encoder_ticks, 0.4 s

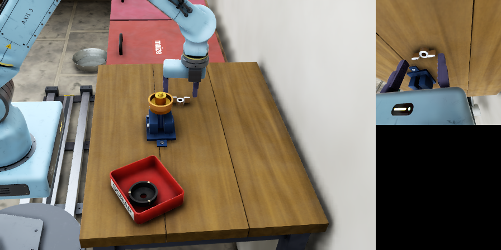R joints -5 29 1 101 -17 59 86, 560 50 38, -1 0 -100, 100 -8 -1, 64. Torso joints 385. Camera 431 -836 666, 10 76 -64, 99 -10 4
1996,2383,2065,3197,1860,2715,3022,64,385

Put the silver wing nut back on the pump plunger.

1994,2397,2061,3221,1878,2669,3041,43,385
